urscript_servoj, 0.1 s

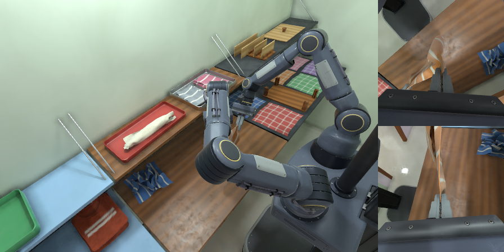R joints -11 45 -9 96 34 52 -121, 463 -26 241, -15 63 -76, 98 22 -1, 2. L joints 35 42 75 99 -55 88 -170, 442 166 362, 0 0 -100, 66 75 0, 2. Torso joints 590. Base. Camera 50 659 1013, 55 -48 -69, -72 -69 -10
servoj([-0.1916, 0.7836, -0.1518, 1.6785, 0.5915, 0.9077, -2.1037]) # right
rq_move(251) # right
servoj([0.6150, 0.7264, 1.3003, 1.7268, -0.9600, 1.5411, -2.9700]) # left
rq_move(250) # left
set_torso([0.590])
set_base([0.000, 0.000, 0.0000])

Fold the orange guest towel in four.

servoj([-0.2911, 0.7251, -0.2403, 1.6823, 0.4908, 0.9074, -1.9681]) # right
rq_move(255) # right
servoj([0.6163, 0.7489, 1.2754, 1.7270, -0.9854, 1.5206, -2.9706]) # left
rq_move(255) # left
set_base([0.000, 0.000, 0.0002])
